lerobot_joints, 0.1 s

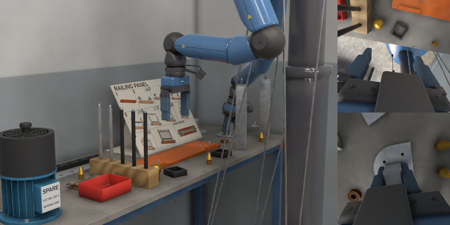R joints 39 6 60 11 -55 -44, 408 -435 30, 26 0 -97, -1 -100 0, 37. L joints -2 -34 128 0 -95 2, 230 210 209, 0 0 -100, 0 -100 0, 94. Torso joints 822. Base. Camera -696 1489 483, 59 -79 -17, -80 -60 -1
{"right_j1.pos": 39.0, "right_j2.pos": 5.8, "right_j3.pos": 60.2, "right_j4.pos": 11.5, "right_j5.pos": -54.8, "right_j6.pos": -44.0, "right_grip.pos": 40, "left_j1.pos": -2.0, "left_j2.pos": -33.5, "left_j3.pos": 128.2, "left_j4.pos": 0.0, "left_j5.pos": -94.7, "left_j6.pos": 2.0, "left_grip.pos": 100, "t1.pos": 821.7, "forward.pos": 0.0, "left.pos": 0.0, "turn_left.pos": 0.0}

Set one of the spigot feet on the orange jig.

{"right_j1.pos": 39.1, "right_j2.pos": 5.1, "right_j3.pos": 62.6, "right_j4.pos": 11.3, "right_j5.pos": -56.4, "right_j6.pos": -43.6, "right_grip.pos": 0, "left_j1.pos": -2.0, "left_j2.pos": -33.5, "left_j3.pos": 128.2, "left_j4.pos": 0.0, "left_j5.pos": -94.7, "left_j6.pos": 2.0, "left_grip.pos": 100, "t1.pos": 821.8, "forward.pos": 0.2, "left.pos": 0.1, "turn_left.pos": 0.0}
